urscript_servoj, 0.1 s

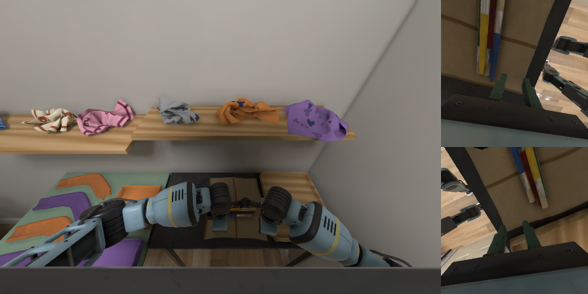R joints 31 32 -49 117 35 -101 -23, 334 -160 65, 7 2 -100, 98 -19 6, 34. L joints 58 13 -82 96 49 -92 -10, 342 4 54, 0 1 -100, -100 0 0, 34. Torso joints 508. Base. Head 0 42. Camera 110 0 680, 74 0 -67, 0 -100 0
servoj([0.5409, 0.5525, -0.8534, 2.0429, 0.6083, -1.7636, -0.4027]) # right
rq_move(175) # right
servoj([1.0152, 0.2338, -1.4251, 1.6834, 0.8609, -1.6064, -0.1814]) # left
rq_move(177) # left
set_torso([0.508])
set_base([0.000, 0.000, 0.0000])
set_head([0.0009, 0.7328])

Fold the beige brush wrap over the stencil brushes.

servoj([0.5683, 0.5408, -0.8947, 2.0011, 0.6454, -1.7600, -0.5041]) # right
servoj([1.0024, 0.2453, -1.4324, 1.7029, 0.8502, -1.6040, -0.1711]) # left
